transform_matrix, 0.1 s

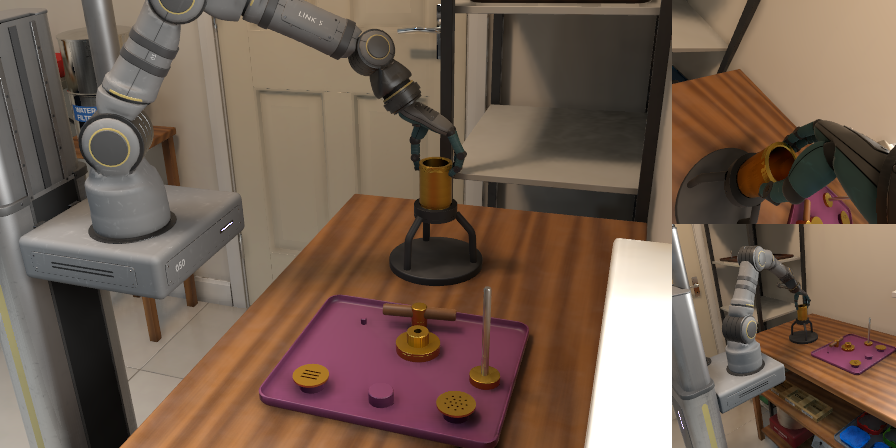R 546 196 183, -2 1 -100, 100 -3 -2, 48, tips 13 10 104, 18 70 105, 3 70 105. Base. Camera 856 -967 636, -36 84 -42, 93 37 -5
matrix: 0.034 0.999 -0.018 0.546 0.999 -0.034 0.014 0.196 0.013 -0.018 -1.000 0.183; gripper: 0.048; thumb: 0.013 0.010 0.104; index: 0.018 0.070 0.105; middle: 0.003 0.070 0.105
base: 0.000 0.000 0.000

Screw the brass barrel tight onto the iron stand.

matrix: 0.573 0.820 0.000 0.547 0.820 -0.573 0.003 0.196 0.002 -0.001 -1.000 0.185; gripper: 0.033; thumb: 0.014 0.032 0.100; index: 0.017 0.054 0.103; middle: 0.003 0.060 0.103
